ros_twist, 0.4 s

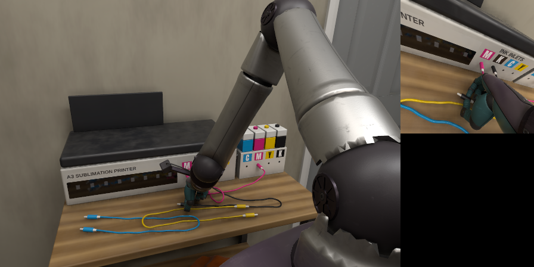R 562 -24 796, 10 19 -98, 88 -48 0, 0, tips 18 35 105, 19 56 107, 7 44 70, -10 40 62, -21 40 56. Base. Camera -62 277 1296, 82 -45 -35, -48 -88 2

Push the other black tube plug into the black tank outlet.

twist: {linear: {x: 0.000, y: 0.000, z: 0.000}, angular: {x: 0.00, y: 0.00, z: 0.00}}
gripper: {position: 0.000}
thumb: {thumb_x: 0.000, thumb_y: 0.000, thumb_z: 0.000}
index: {index_x: -0.001, index_y: -0.005, index_z: 0.002}
middle: {middle_x: 0.000, middle_y: 0.000, middle_z: -0.009}
ring: {ring_x: 0.000, ring_y: 0.002, ring_z: -0.008}
little: {little_x: -0.002, little_y: 0.000, little_z: -0.005}
cmd_vel: {linear: {x: 0.000, y: 0.000}, angular: {z: 0.000}}
